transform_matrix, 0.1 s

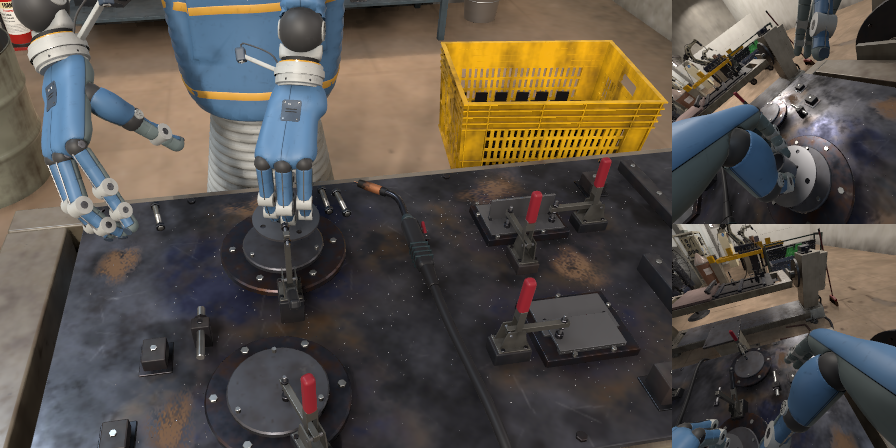R 828 -223 273, 10 62 -78, 88 -42 -22, 154, tips 26 -17 196, 37 167 198, 7 168 200, -22 168 194. L 752 -3 143, -2 1 -100, -96 28 2, 32, tips 27 -47 197, 38 -105 200, 7 -105 200, -22 -100 194. Camera 1673 -50 849, -76 12 -64, 16 99 0
right matrix: 0.460 0.883 0.100 0.828 0.666 -0.417 0.619 -0.223 0.588 -0.218 -0.779 0.273; gripper: 0.154; thumb: 0.026 -0.017 0.196; index: 0.037 0.167 0.198; middle: 0.007 0.168 0.200; ring: -0.022 0.168 0.194
left matrix: -0.277 -0.961 -0.020 0.752 -0.961 0.277 0.015 -0.003 -0.009 0.023 -1.000 0.143; gripper: 0.032; thumb: 0.027 -0.047 0.197; index: 0.038 -0.105 0.200; middle: 0.007 -0.105 0.200; ring: -0.022 -0.100 0.194

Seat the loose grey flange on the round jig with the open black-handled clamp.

right matrix: 0.467 0.877 0.110 0.831 0.650 -0.425 0.630 -0.223 0.599 -0.223 -0.769 0.272
left matrix: -0.285 -0.958 -0.001 0.758 -0.958 0.285 0.008 -0.013 -0.007 0.003 -1.000 0.122; gripper: 0.017; thumb: 0.029 -0.068 0.191; index: 0.037 -0.091 0.196; middle: 0.008 -0.096 0.197; ring: -0.022 -0.099 0.194
